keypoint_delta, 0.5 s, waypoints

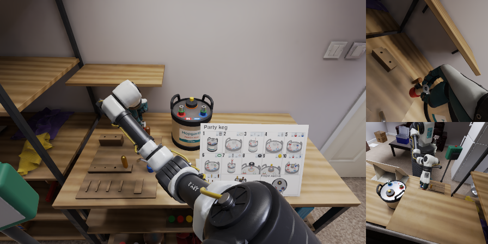R -185 497 620, 14 99 3, -21 0 98, 16, tips 14 29 124, 24 60 125, 7 61 125, -11 43 56, -22 42 51. Base. Head -56 38. Camera 699, 1 63 78, 100 -2 0

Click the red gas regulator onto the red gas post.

R554464534489501504512501474t502512496i499494498m499495498r500500500l500500500 B500500500
